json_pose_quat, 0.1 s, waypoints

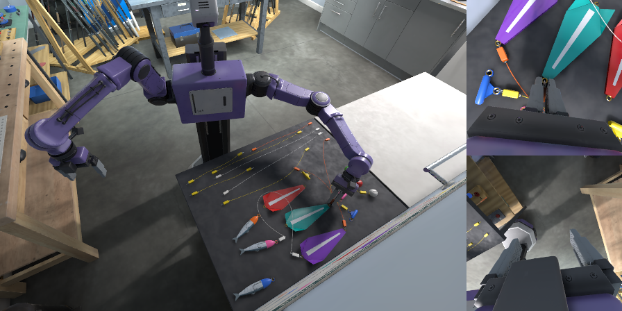R 488 -468 273, 0 0 -100, 0 -100 0, 94. L 613 488 20, 39 -44 -81, -76 -65 0, 11. Base. Camera 957 -20 934, -58 9 -81, 14 99 1
{"right": {"position": [0.488, -0.468, 0.273], "rotation": [0.000, 1.000, 0.000, 0.000], "gripper": 0.094}, "left": {"position": [0.613, 0.488, 0.020], "rotation": [0.127, 0.865, -0.396, 0.282], "gripper": 0.011}, "base": [0.000, 0.000, 0.000]}

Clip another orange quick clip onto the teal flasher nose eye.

{"left": {"position": [0.613, 0.487, 0.026], "rotation": [0.128, 0.864, -0.396, 0.284], "gripper": 0.018}, "base": [0.000, 0.000, 0.001]}
